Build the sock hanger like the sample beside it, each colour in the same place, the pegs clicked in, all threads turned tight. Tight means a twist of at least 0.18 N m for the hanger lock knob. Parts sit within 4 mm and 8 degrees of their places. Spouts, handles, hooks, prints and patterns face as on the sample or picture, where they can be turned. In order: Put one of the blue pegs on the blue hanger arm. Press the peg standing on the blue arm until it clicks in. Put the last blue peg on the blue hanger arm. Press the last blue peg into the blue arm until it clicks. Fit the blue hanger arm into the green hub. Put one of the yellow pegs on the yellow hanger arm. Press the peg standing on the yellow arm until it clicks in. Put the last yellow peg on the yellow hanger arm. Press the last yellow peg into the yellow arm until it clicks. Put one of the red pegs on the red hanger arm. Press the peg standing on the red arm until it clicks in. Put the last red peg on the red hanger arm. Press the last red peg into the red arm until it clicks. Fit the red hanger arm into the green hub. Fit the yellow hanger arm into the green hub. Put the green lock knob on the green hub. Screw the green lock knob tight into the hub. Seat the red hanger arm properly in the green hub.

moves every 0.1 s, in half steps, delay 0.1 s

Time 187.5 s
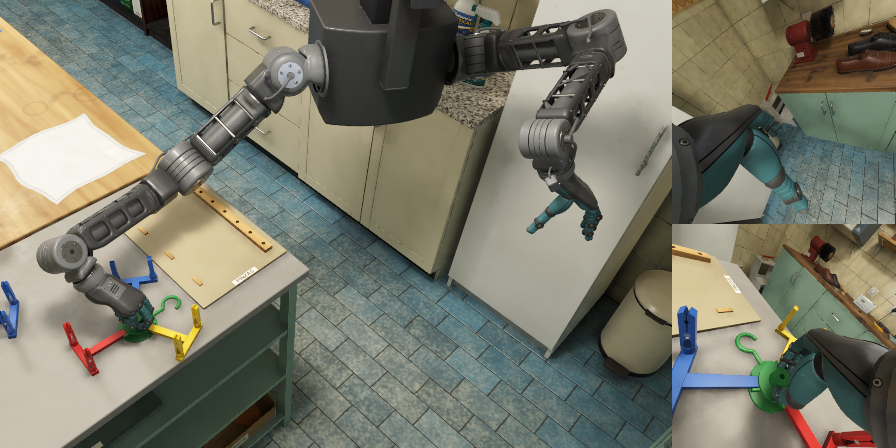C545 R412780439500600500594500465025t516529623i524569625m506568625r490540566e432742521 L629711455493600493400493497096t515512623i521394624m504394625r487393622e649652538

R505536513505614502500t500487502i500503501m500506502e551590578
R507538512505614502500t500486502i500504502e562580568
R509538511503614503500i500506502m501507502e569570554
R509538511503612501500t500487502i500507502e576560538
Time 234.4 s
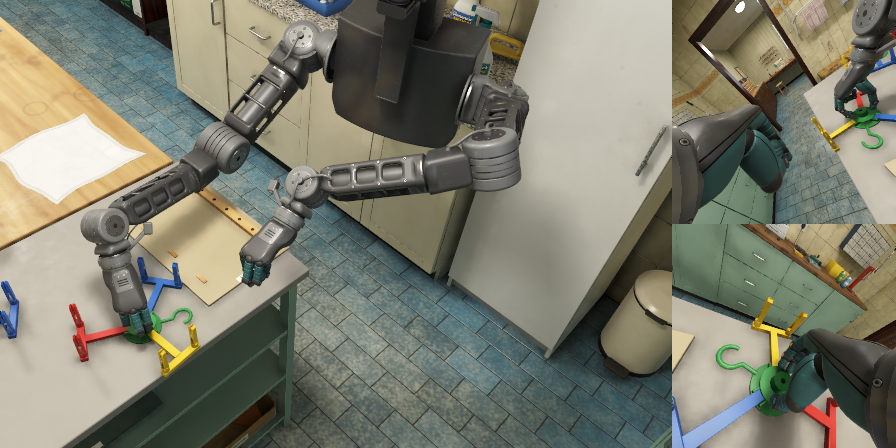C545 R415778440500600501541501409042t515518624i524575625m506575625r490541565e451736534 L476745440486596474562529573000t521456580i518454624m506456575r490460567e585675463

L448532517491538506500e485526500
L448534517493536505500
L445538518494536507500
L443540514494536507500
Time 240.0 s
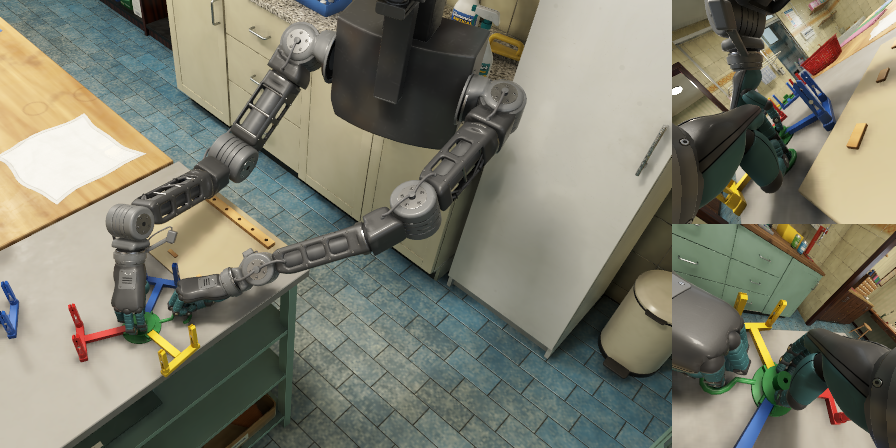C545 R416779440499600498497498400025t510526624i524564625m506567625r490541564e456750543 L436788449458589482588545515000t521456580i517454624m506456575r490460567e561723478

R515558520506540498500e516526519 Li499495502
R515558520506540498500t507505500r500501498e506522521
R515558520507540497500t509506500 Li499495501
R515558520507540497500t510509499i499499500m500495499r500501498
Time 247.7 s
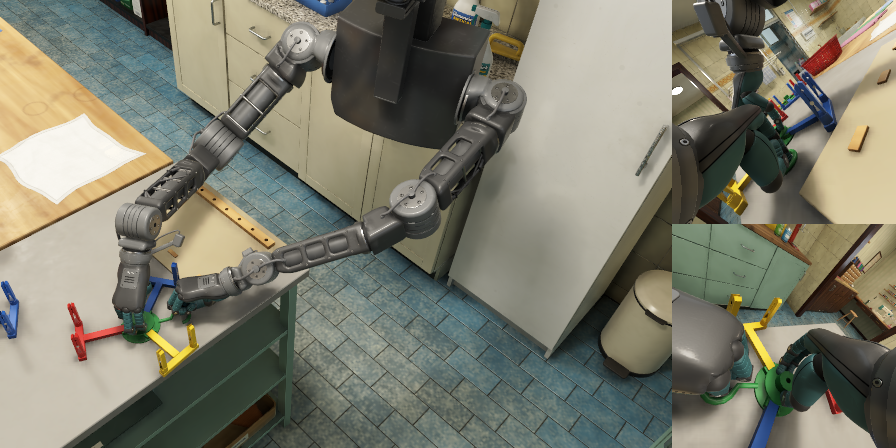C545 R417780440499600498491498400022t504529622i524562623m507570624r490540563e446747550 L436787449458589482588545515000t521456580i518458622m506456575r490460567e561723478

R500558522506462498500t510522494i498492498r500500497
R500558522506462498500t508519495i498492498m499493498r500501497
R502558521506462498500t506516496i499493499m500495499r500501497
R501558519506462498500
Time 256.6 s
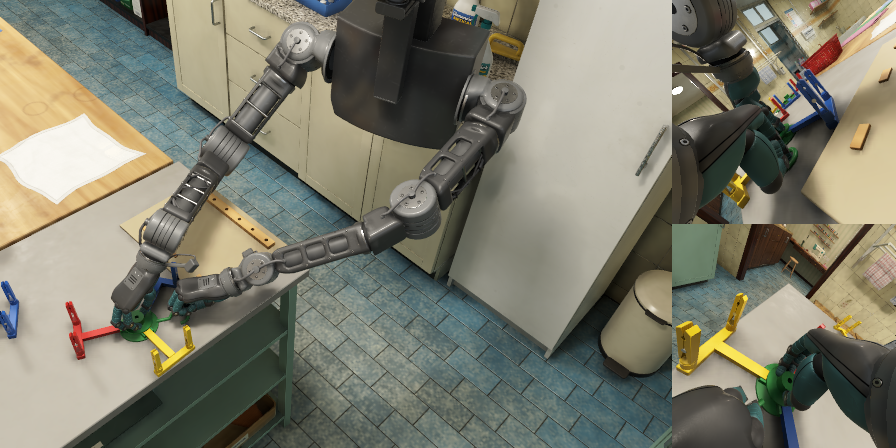C545 R416780440499600498432498427018t500531621i523558623m506570623r490543556e450749548 L436787449458589482588545515000t521457581i518458622m506456575r490460567e561723478

hold
Li500505498
Li500504498
Li499501499
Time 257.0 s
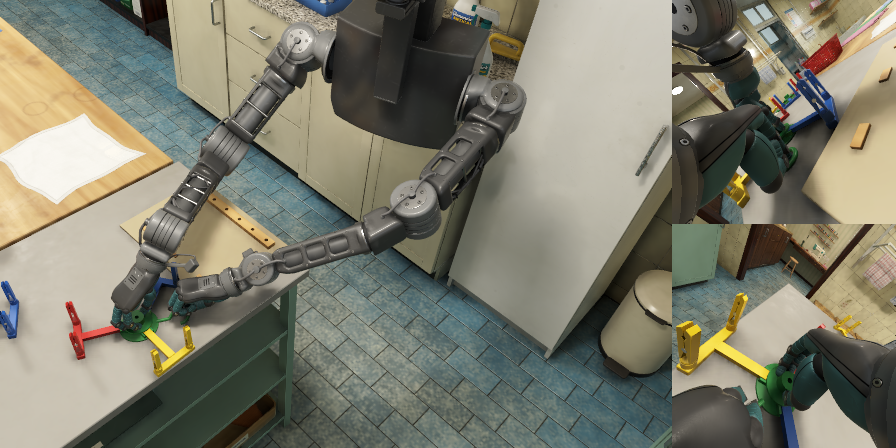C545 R416780440499600498432498427018t500531621i523558623m506570623r490543556e450749548 L436787449458589482588545515000t521457580i518458622m506456575r490460567e561723478

Li499500499
Li498499500
Li498498500
hold
Li497497500
hold
Li497496501
Li497496501
Li497495501
hold
Li496495501
Rt515507501i500503502m500498501 Li496494501
hold
Li497496501
Rt515506501m500499501
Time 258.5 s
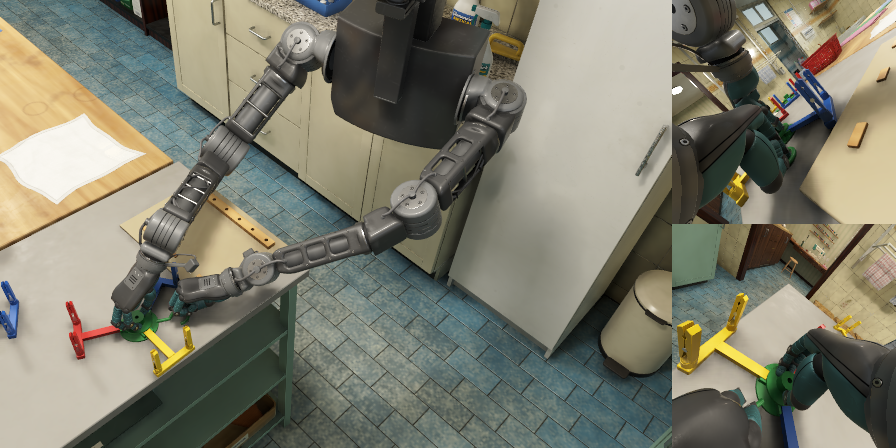C545 R416780440499600498432498427019t500531622i524558623m506570623r490543556e450749548 L436788449458589482588545515000t521456580i517454624m506456575r490460567e561723478

Rt515504502i500505502m500500501 Li496496501
Rt515502502r500499501 Li496495501
Rt515501502i500506502m500501501r500499502
Rt515500502r500499503 Li496495501
Rt515499502i500506502r500499503
Rt515501502i500505502r500499503 Li496494501
Rt515505501i500503502m500498501r500500501
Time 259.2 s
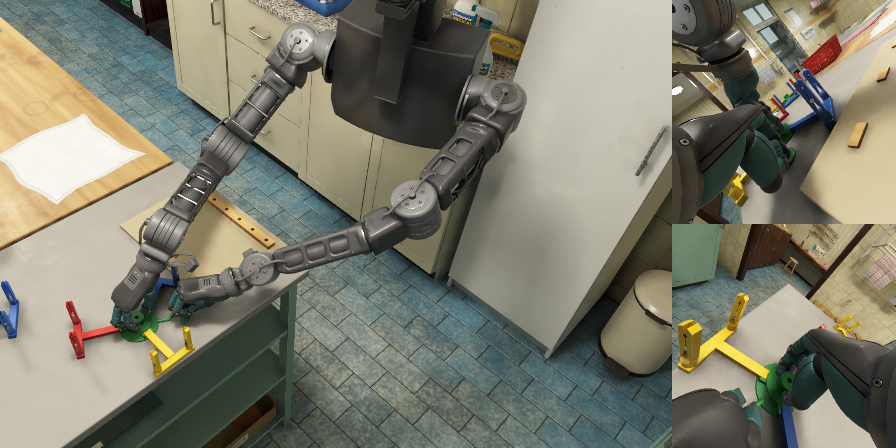C545 R416780440499600498432498427020t500530621i523559623m506570623r490542559e450749548 L436788449458589482588545515000t521456580i517454624m506456575r490460567e561723478

Rt515509500i499501501m500496500r500501498 Li496494501
Rt515510499 Li496493502
Rt515509500m500497500r500501497
Rt515508500 Li496493501
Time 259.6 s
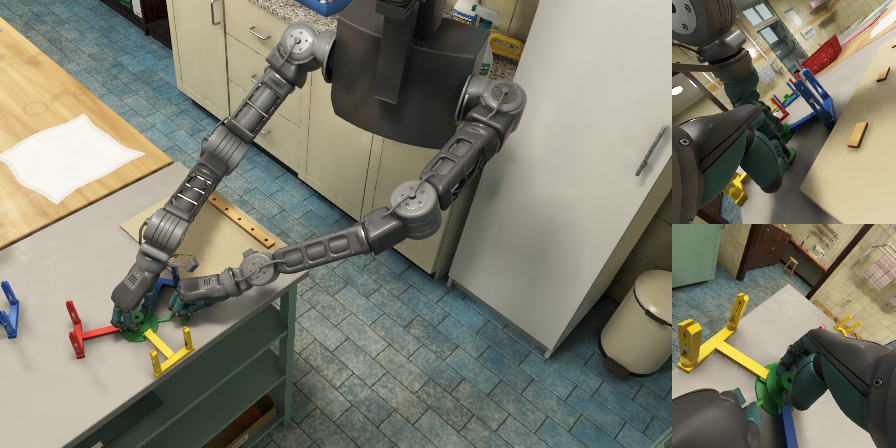C545 R416780440499600498432497427019t501531621i523559623m506570623r490543558e450749548 L437788449458589482588545515000t521456580i517451625m506456575r490460567e561723478

Rm500498500 Li496497500
Ri500502501r500500499 Li496497500
Li497499500
Li497500500
Rt515509500i499500501m500497500
Rt515510499m500496500 Li497501500
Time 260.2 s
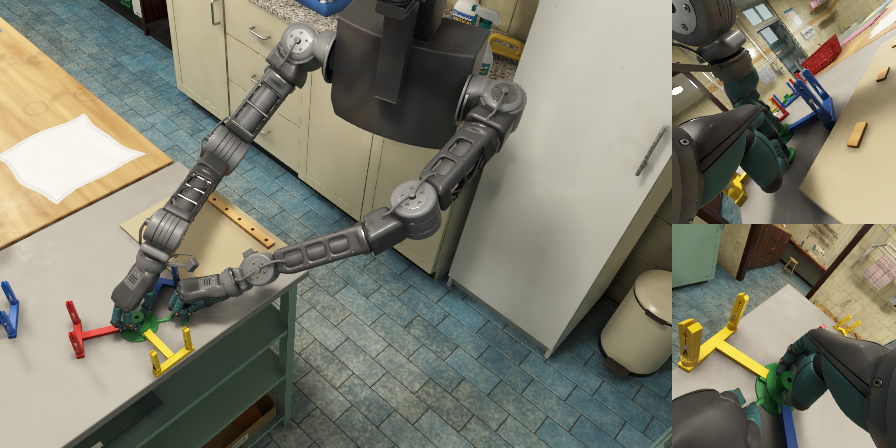C545 R416780440499600498432497427019t501531621i524559623m506570623r490543556e450749548 L436788449458589482588545515000t521456580i517448625m506456575r490460567e561724478

hold
Li498502499
hold
hold
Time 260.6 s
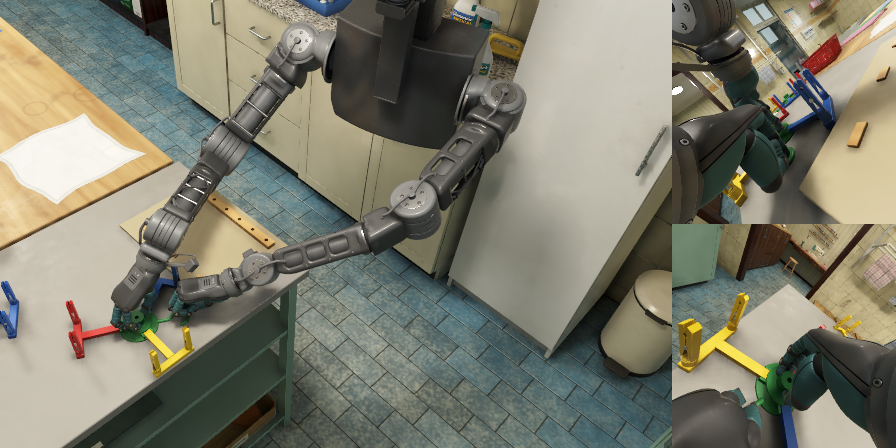C545 R416780440499600498432497427019t501531621i523559623m506570623r490543556e450749548 L436788449458589482588545515000t521456580i517450625m506456575r490460567e561724478

hold
hold
hold
Li498501499
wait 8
Li498501500
hold
Li499502499
Li499504499
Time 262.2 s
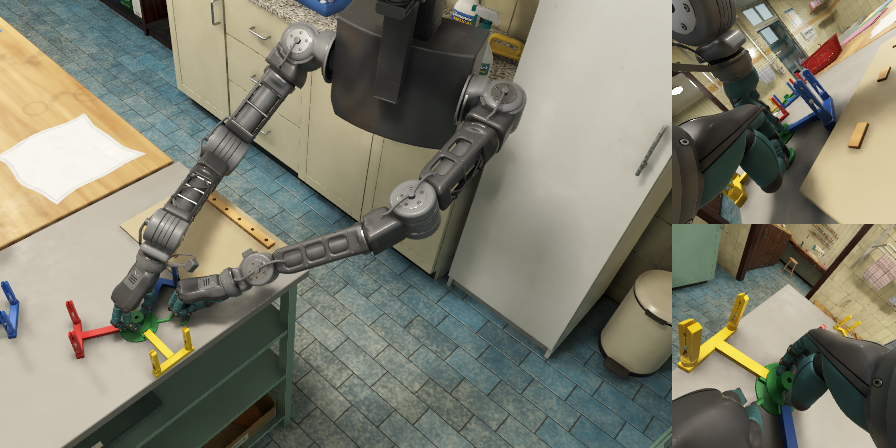C545 R416780440499600498432497427019t501531621i523559623m506570623r490543556e450749548 L436788449458589482588545515000t521456580i517450625m506456575r490460567e561723478

hold
hold
Li499504498
hold
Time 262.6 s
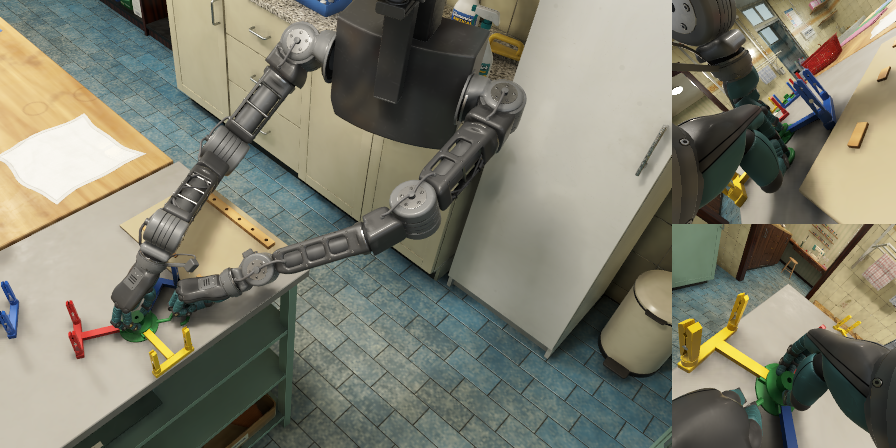C545 R416780440499600498432497427019t501531621i523559623m506570623r490543556e450749548 L436788449458589482588545515000t521456580i517451625m506456575r490460567e561724478

Li499503499
Li499503499
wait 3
Li499504498
hold
hold
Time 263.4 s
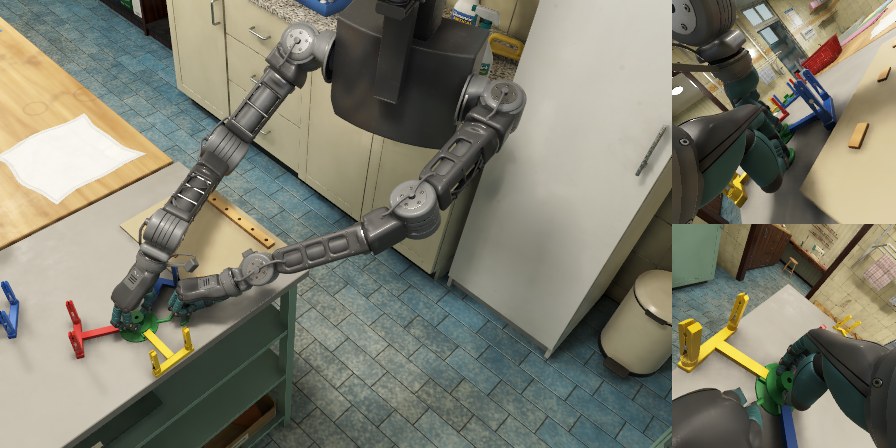C545 R416780440499600498432497427019t501531621i523559623m506570623r490543556e450749548 L436788449458589482588545515000t521456580i517451625m506456575r490460567e561723478

Li500505498
Li500507498
hold
Li501508497
Li500506498
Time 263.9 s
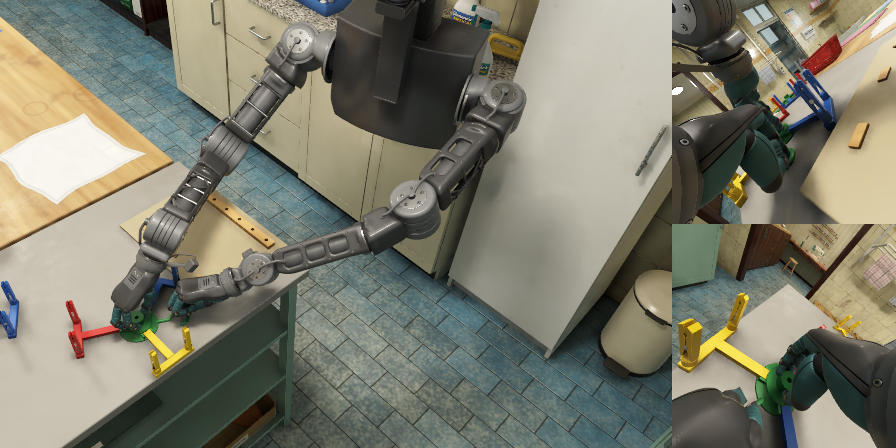C545 R416780440499600498432497427019t501531621i523559623m506570623r490543556e450749548 L436788449458589482588545515000t521456580i517451625m506456575r490460567e561724478

hold
hold
hold
hold
hold
hold
Li500506498
hold
hold
hold
hold
hold
hold
hold
hold
hold
hold
Li500506498
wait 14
Li500505498
hold
hold
Li500503499
hold
hold
Li500504498
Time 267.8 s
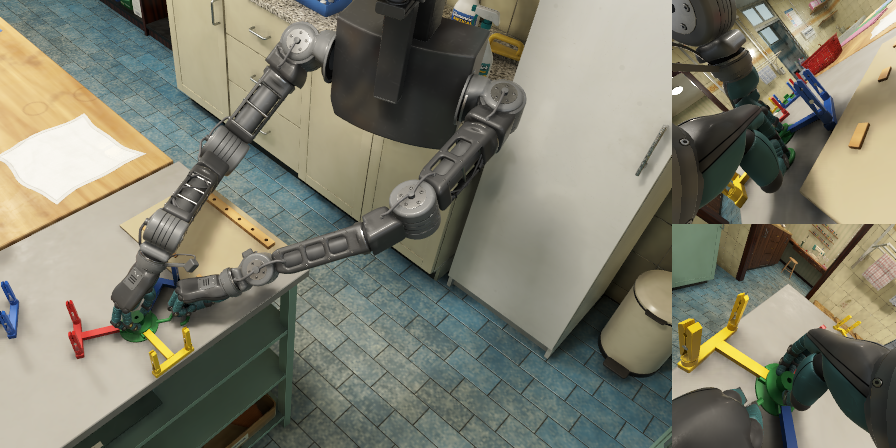C545 R416780440499600498432497427019t501531621i523559623m506570623r490543556e450749548 L436788449458589482588545515000t521456580i517452624m506456575r490460567e561723478

hold
hold
Li500505497
Li501506497
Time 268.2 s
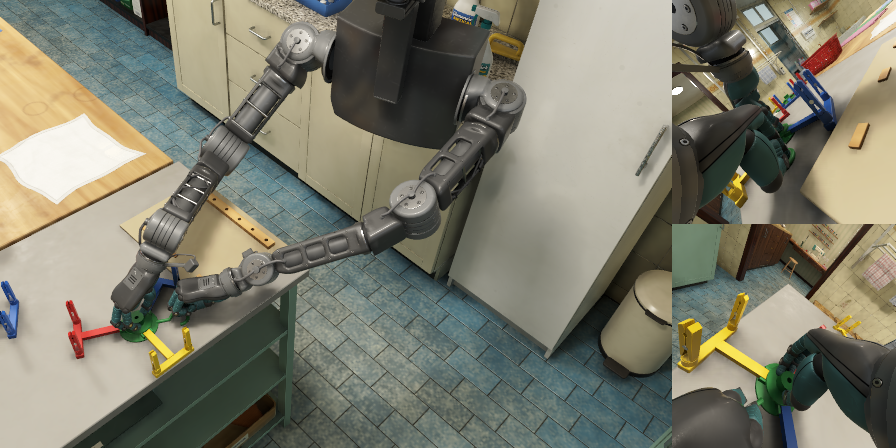C545 R416780440499600498432497427019t501531621i523559623m506570623r490543556e450749548 L436788449458589482588545515000t521456580i517451624m506456575r490460567e561723478

Li500506498
Li500505498
Li500506498
Li501506498
Li501507497
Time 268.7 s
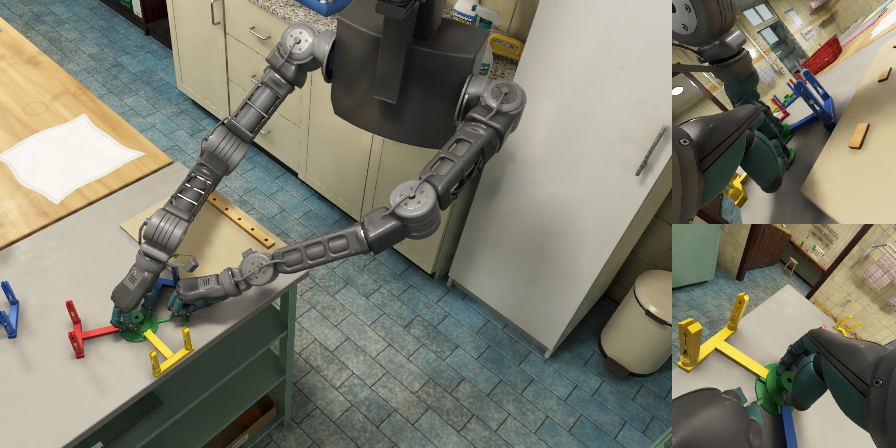C545 R416780440499600498432497427019t501531621i523559623m506570623r490543556e450749548 L436788449458589482588545515000t521456580i517452624m506456575r490460567e561723478

hold
Li501507497
Li501507498
hold
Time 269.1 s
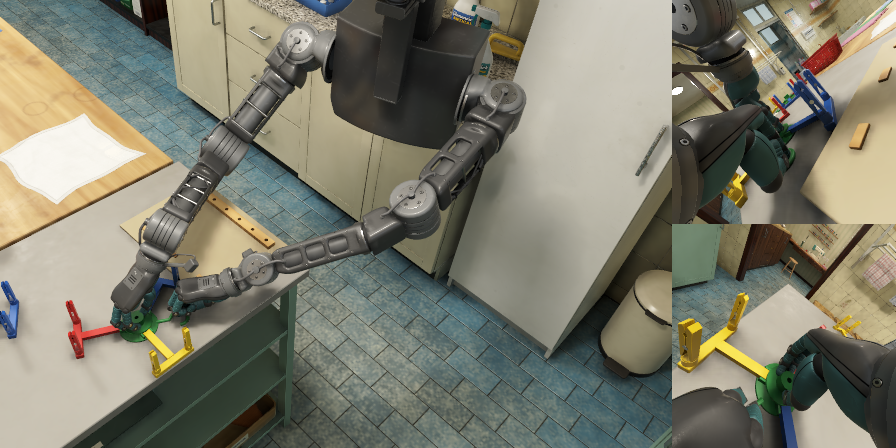C545 R416780440499600498432497427019t501531621i523559623m506570623r490543556e450749548 L436788449458589482588545515000t521456580i517452624m506456575r490460567e561723478

hold
Li500506498
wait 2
Li500505498
hold
Li500504499
hold
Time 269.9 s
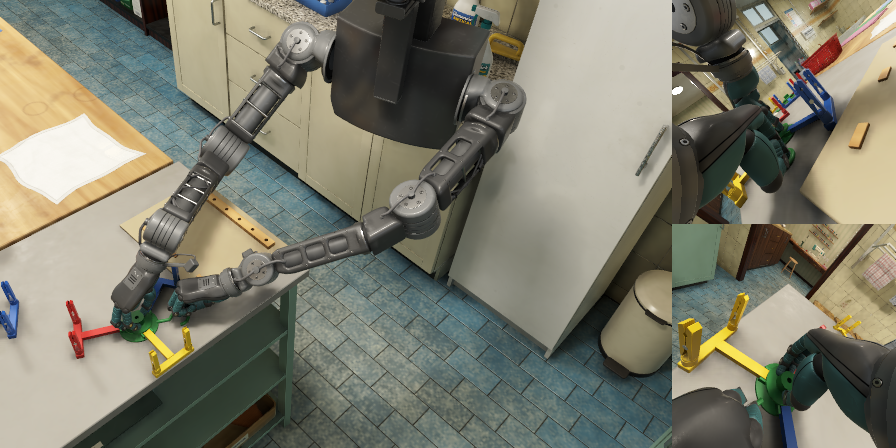C545 R416780440499600498432497427019t501531621i523559623m506569623r490543556e450749548 L436788449458589482588545515000t521456580i517453624m506456575r490460567e561723478

hold
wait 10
Li500504499
hold
hold
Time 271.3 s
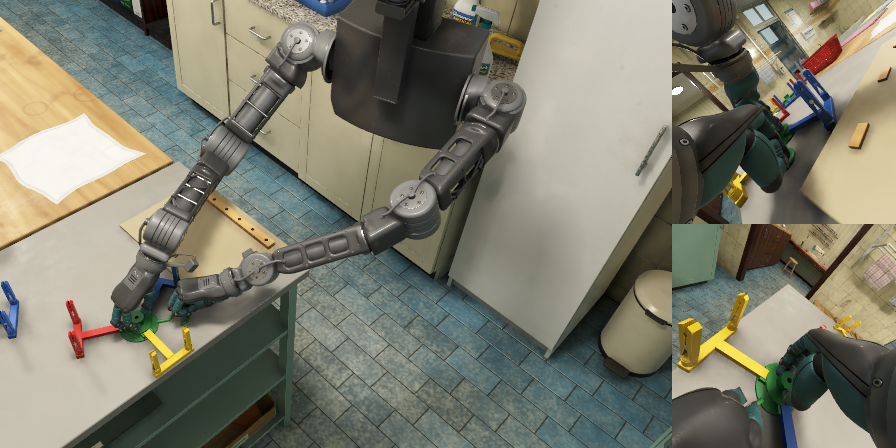C545 R416780440499600498432497427019t501531621i523559623m506569623r490543556e450749548 L436788449458589482588545515000t521456580i517453624m506456575r490460567e561723478

Li500503499
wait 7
Li500502499
hold
hold
Li499501500
hold
hold
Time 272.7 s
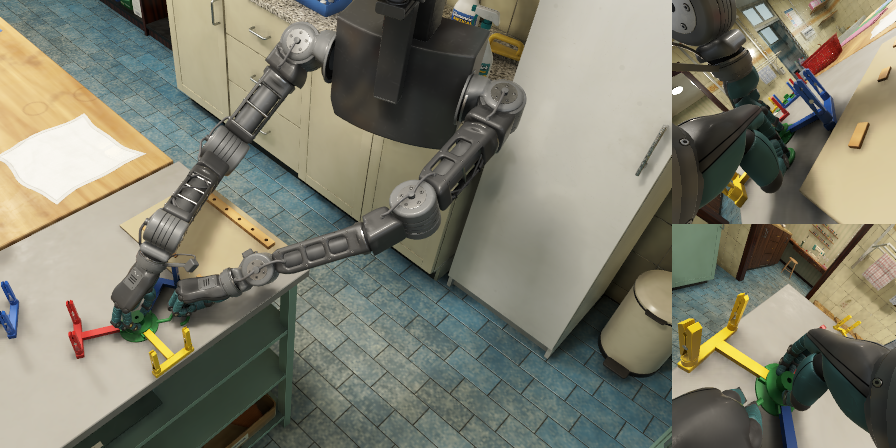C545 R416780440499600498432497427019t501531621i523559623m506569623r490543556e450749548 L436788449458589482588545515000t521456580i517453624m506456575r490460567e561723478

hold
Li500502499
hold
Li500503499
Li499501500
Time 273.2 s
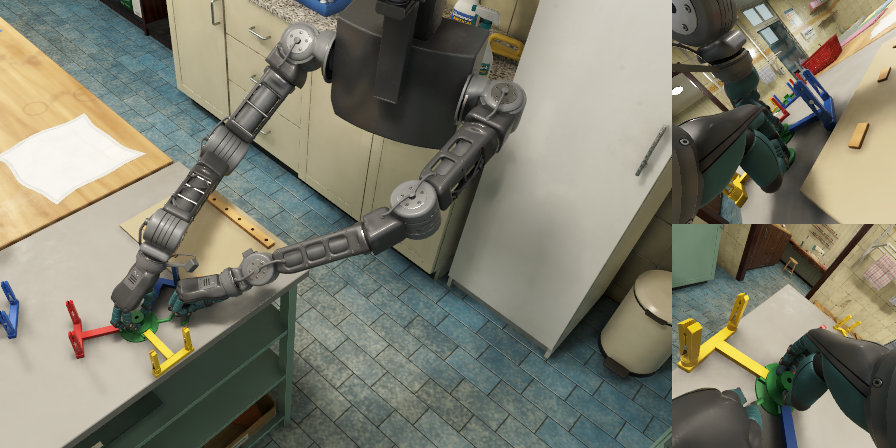C545 R416780440499600498432497427019t501531621i523559623m506570623r490543556e450749548 L436788449458589482588545515000t521456580i517452625m506456575r490460567e561723478

Li500502499
Li500503499
Li500502499
hold
hold
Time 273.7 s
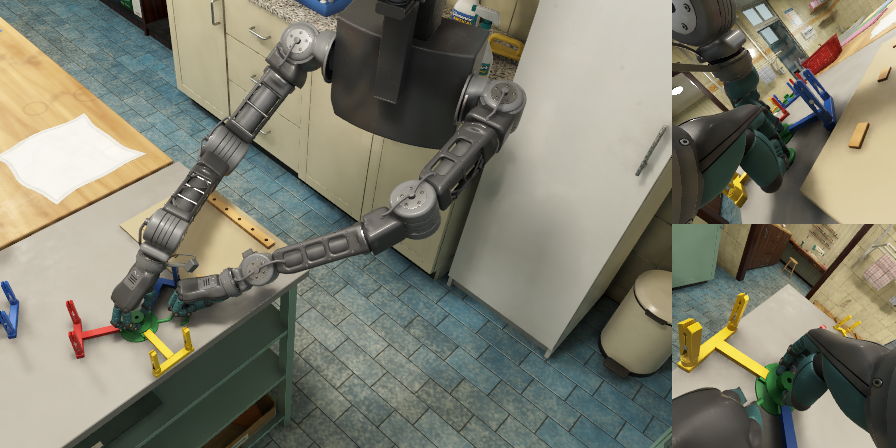C545 R416780440499600498432497427019t501531621i523559623m506569623r490543556e450749548 L436788449458589482588545515000t521456580i517453624m506456575r490460567e561723478

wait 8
Li499500500
hold
hold
Li499499500
hold
hold
Li499498500
hold
Li499499500
hold
hold
Li499498500
hold
hold
hold
hold
Li499497500
Li499497500
hold
Li499496500
hold
Li498495501
hold
Li498494501
hold
Li498494501
Li498494501
Li498494501
Li498493501
Li498493501
Li498493501
Li498492502
hold
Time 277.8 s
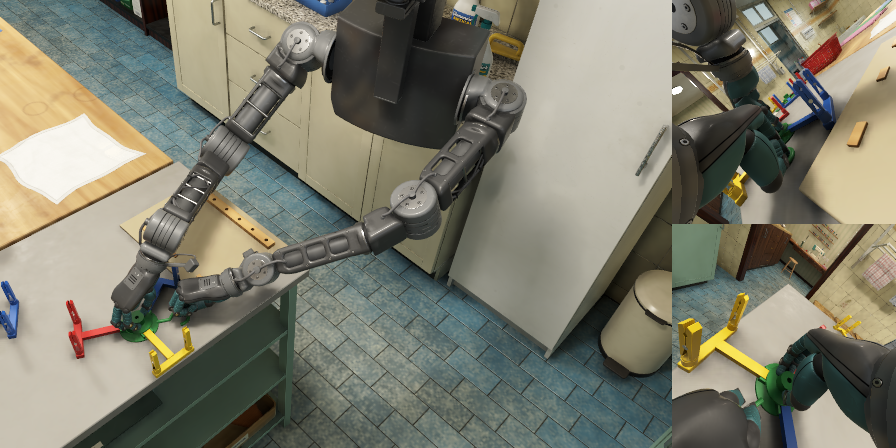C545 R416780440499600498432497427019t501531621i523559623m506569623r490543556e450749548 L437788449458589482588545515000t521456580i517451625m506456575r490460567e561723478

Li498492501
Li498495500
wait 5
Li499496500
hold
hold
hold
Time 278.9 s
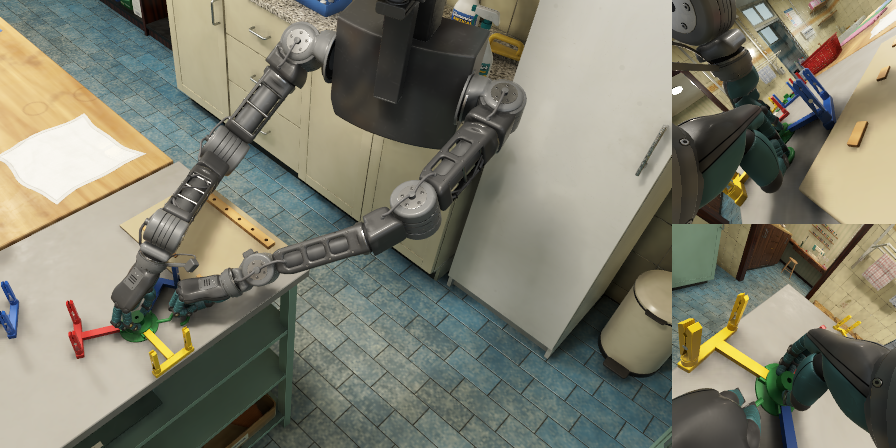C545 R416780440499600498432497427019t501531621i523559623m506569623r490543556e450749548 L436788449458589482588545515000t521456580i517450625m506456575r490460567e561724478

hold
hold
hold
hold
Li499496500
hold
hold
hold
Li499497500
hold
hold
Li499498500
hold
hold
hold
hold
hold
Li499497500
Li499497500
Li499497500
Li499497500
Li499497500
Li499497500
Li499497500
hold
hold
hold
hold
hold
hold
hold
Li499496500
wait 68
Li499496500
hold
R511556521505496496500
R512556523505482496500
R510558524507470497500
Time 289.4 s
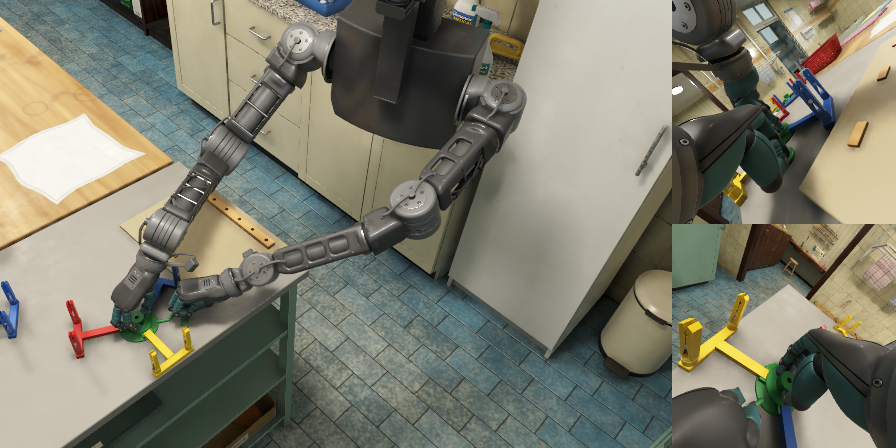C545 R416780440499600497434497425019t502531621i523560623m506570624r490543556e449749549 L436788449458589482588545515000t521456580i517450625m506456575r490460567e561724478

R510558524507466497500t513512499i499498500
R510558524507464495500t511513498m500495499
R510560524507462495500t510515497i499495499m500494499
R510560524507462497500t508516496m500493498
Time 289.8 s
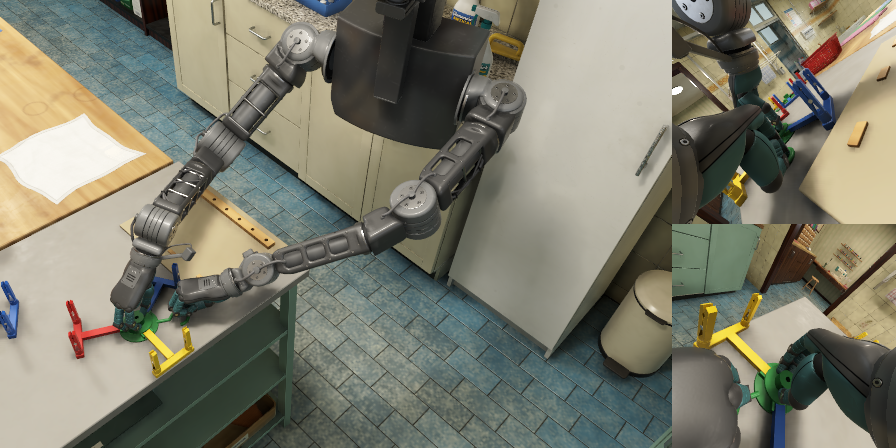C545 R416780441499600497453497412021t508531622i523563624m506570624r490543556e447749552 L436788449458589482588545515000t521456580i517450625m506456575r490460567e561724478

R510560524508462499500t507518495i499492498m500493498
R509560522507460497500t505520495i499490498m500492498
R509560522507460497500t504521493i499488497m500491497
R509560522506460500500t502522493
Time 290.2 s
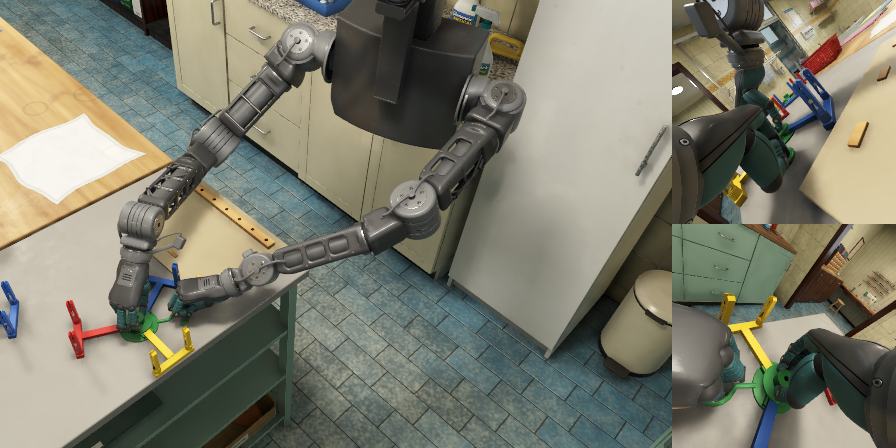C545 R415780441500600497478497402021t516531623i524566624m506569624r490543556e444746553 L436788449458589482588545515000t521456580i517450625m506456575r490460567e561724478

R509560522506460500500t500521493
R509560522508460499500t498520494m500493498
R509558522509460501500
R508558520509460501500t496518495i498488498m501494498
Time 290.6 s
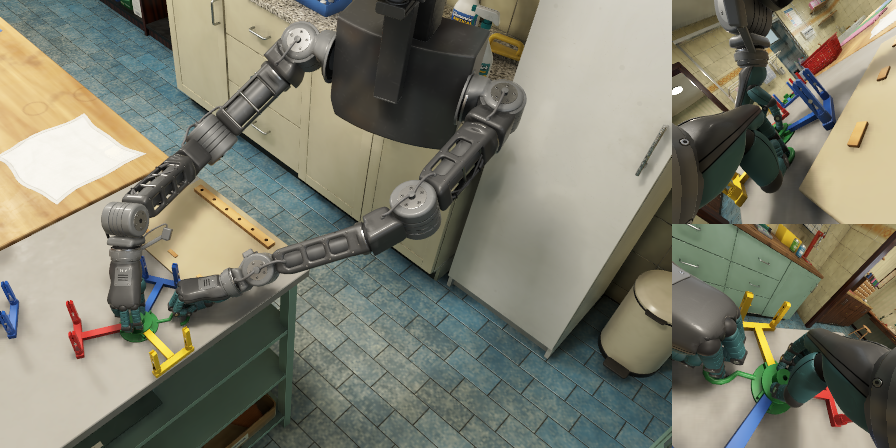C545 R414780441500600496506496400020t522532623i524567624m505567624r490543556e442743551 L436788449458589482588545515000t521456580i517450625m506456575r490460567e561724478

R506558521509458501500t495516495i498489498m501496498
R506558519509458501500t494513496i499490498
R506558519509460501500t493511497i499491498m501498499
R506558521507464501500i500491499m500499500
